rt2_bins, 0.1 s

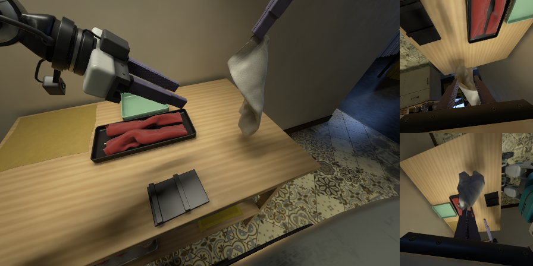R 472 -286 352, 19 45 -87, -92 39 1, 3. L 454 -82 247, 11 -78 -62, 99 2 15, 48. Base. Head -20 46. Camera 146 -28 434, 66 -24 -72, -34 -94 0

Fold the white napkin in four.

0 128 128 128 128 128 128 254 128 128 128 128 128 128 159 128 128 128 128 128
